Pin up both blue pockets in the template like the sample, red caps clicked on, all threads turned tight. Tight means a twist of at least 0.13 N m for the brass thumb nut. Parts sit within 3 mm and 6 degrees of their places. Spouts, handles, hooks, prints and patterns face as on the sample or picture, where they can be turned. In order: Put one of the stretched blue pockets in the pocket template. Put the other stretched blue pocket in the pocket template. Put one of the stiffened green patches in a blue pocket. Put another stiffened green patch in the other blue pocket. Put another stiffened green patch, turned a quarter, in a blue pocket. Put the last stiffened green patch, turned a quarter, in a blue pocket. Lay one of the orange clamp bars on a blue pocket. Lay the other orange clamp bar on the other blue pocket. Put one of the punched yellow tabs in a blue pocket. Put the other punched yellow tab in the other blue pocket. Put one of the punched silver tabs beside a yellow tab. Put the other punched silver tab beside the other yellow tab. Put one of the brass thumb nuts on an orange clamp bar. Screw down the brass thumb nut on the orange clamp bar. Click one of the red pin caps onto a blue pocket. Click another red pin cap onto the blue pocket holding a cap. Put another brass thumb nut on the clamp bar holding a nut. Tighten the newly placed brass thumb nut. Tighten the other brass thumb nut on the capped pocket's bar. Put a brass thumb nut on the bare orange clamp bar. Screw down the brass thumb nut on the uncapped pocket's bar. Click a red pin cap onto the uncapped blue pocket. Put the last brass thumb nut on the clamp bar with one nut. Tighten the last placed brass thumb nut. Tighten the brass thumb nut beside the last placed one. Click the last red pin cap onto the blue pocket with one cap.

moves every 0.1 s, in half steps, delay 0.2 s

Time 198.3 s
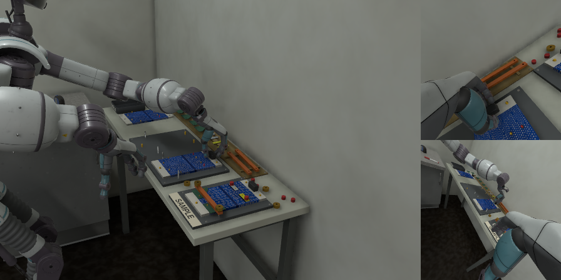C525 R440659513500600500548500588119t521486652i530630654m506630655e333576442 L506700644489599496410488457031t521468653i530416655m506417655e398652707

L476446551t500502500i500498500m500498500
L466462578499498498500t500503500i500496500m500496500e462486566
L460486591501498497500e448496576
L457502596t500502500e442502576
L457502594502500499500e438502571
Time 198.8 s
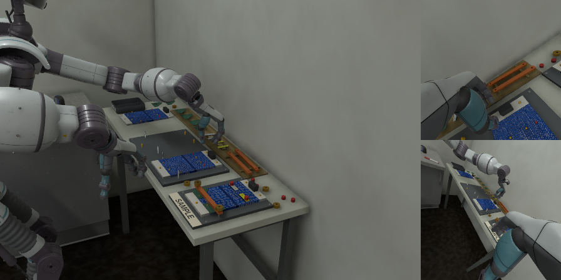C525 R440659512500600500548500588119t521486652i530630654m506630655e333576442 L501688654490599496411489457034t521469653i530415654m506415655e395647717

L457498594e435498568
L457500594499498498500e434496566
L457504594e433496562
L457502596502498499500e431494558
L459500595e430492554
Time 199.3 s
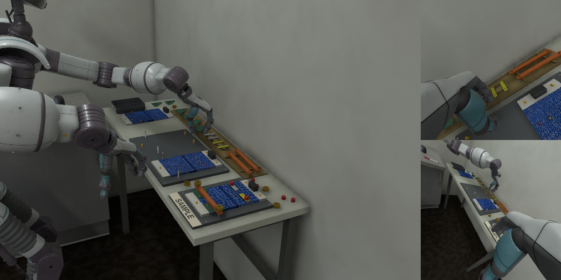C525 R440659513500600500548500588119t521486652i530630654m506630655e333576442 L489688679492600497411492456038t521471653i530413654m506413655e377647736

L457500594501500497500e427492551
L459500593e426488549
L457502594e427486545
L457500594501498497500e426486543
L457498594e425484539
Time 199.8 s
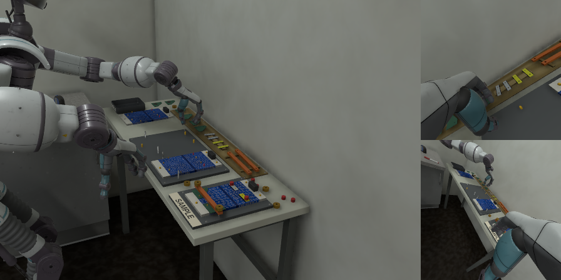C525 R440659513500600500548500588119t521486652i530630654m506630655e333576442 L477688704494600498411494455038t521471653i530413654m506413655e357645751

L457502594e427484534
L457500596501498497500e428482532
L457502594e428482530
L457500594e429480527
L457498594501498497500e431478522
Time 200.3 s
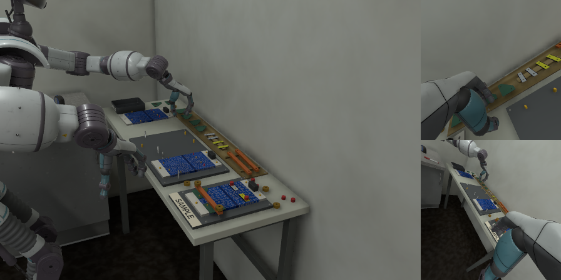C525 R440659513500600500548500588119t521486652i530630654m506630655e333576442 L465688729496600499411496454038t521471653i530413654m506413655e337640761

L457502594e433478520
L459500595e436478518
L457502594501500497500e438478516
L457500594e439478513
L460500591501498497500e446478509
